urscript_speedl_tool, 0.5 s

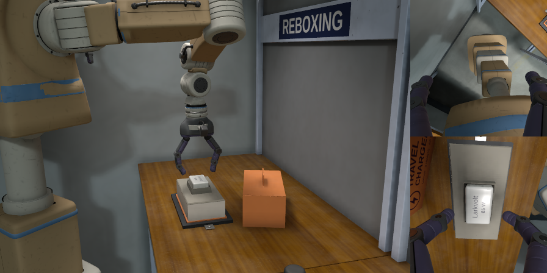R -28 337 1011, 0 100 0, -97 0 -22, 68, tips 0 -42 146, 0 42 147. L -413 35 1230, 0 100 0, 80 0 -60, 126, tips 0 75 146, 0 -74 147. Base. Camera 459, -1 24 97, 100 2 0

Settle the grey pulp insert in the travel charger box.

speedl(in_tool([0.003, 0.000, 0.074, 0.00, 0.00, 0.00]), a=5) # right
rq_move(138) # right
set_thumb([0.000, 0.009, 0.000]) # right
set_index([0.000, -0.011, 0.000]) # right
speedl(in_tool([0.000, 0.000, 0.000, 0.00, 0.00, 0.00]), a=5) # left
rq_move(0) # left
set_thumb([0.000, 0.000, 0.000]) # left
set_index([0.000, 0.000, 0.000]) # left
set_base([0.000, 0.000, 0.000])
